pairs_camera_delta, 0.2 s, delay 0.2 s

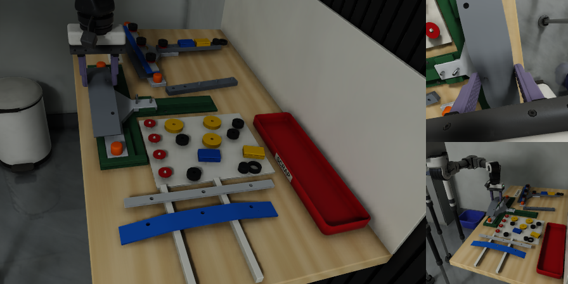R -255 -141 822, -14 77 62, -94 9 -33, 52. Base. Camera 536, 15 -76 -64

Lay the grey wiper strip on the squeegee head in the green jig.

position x=+0 y=+2 z=+2 rotation rx=+0.1 ry=+0.0 rz=-0.1 grip=-1 | base forward=+0 left=+0 turn_left=+0.0
